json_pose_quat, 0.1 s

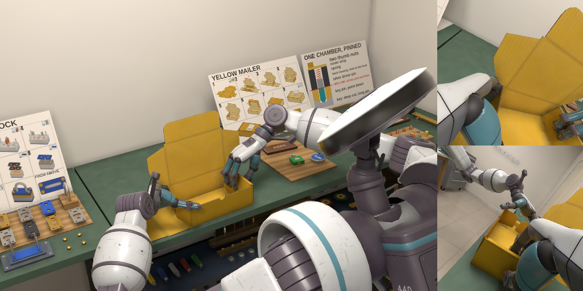R 790 -64 923, -2 25 -97, -3 97 25, 15, tips 21 44 151, 29 79 154, 5 80 153. L 782 145 940, 1 -88 -47, -98 -9 16, 119, tips 25 33 141, 29 -148 141, 5 -149 143. Base. Camera -561 690 1849, 80 -40 -45, -47 -88 -5
{"right": {"position": [0.790, -0.064, 0.923], "rotation": [0.006, 0.017, -0.992, -0.128], "gripper": 0.015, "thumb": [0.021, 0.044, 0.151], "index": [0.029, 0.079, 0.154], "middle": [0.005, 0.080, 0.153]}, "left": {"position": [0.782, 0.145, 0.940], "rotation": [0.393, 0.662, -0.547, 0.330], "gripper": 0.119, "thumb": [0.025, 0.033, 0.141], "index": [0.029, -0.148, 0.141], "middle": [0.005, -0.149, 0.143]}, "base": [0.000, 0.000, 0.000]}

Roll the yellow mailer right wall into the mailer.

{"right": {"position": [0.791, -0.062, 0.916], "rotation": [0.006, 0.016, -0.998, -0.054], "gripper": 0.000, "thumb": [0.024, 0.065, 0.144], "index": [0.029, 0.063, 0.148], "middle": [0.006, 0.072, 0.150]}, "left": {"position": [0.783, 0.144, 0.938], "rotation": [0.390, 0.661, -0.549, 0.332], "thumb": [0.022, 0.028, 0.143], "index": [0.029, -0.146, 0.142], "middle": [0.006, -0.147, 0.144]}}
